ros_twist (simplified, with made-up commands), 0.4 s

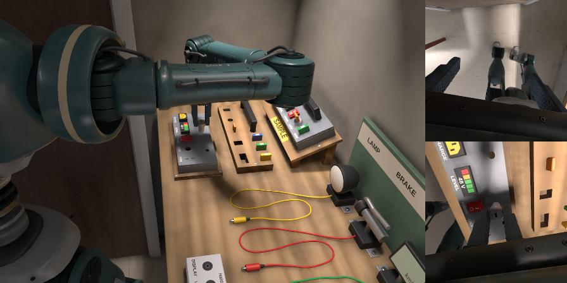R 384 -330 103, 1 -1 -100, 33 -94 1, 22. L 293 196 299, 0 0 -100, 0 -100 0, 110. Base. Camera -404 -463 650, 78 10 -61, 14 -99 2

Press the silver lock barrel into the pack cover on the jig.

right_twist: {linear: {x: -0.119, y: 0.062, z: -0.030}, angular: {x: 0.00, y: 0.00, z: 0.04}}
right_gripper: {position: 0.000}
left_twist: {linear: {x: 0.000, y: 0.000, z: 0.000}, angular: {x: 0.00, y: 0.00, z: 0.00}}
left_gripper: {position: 0.110}
cmd_vel: {linear: {x: 0.000, y: 0.000}, angular: {z: 0.000}}
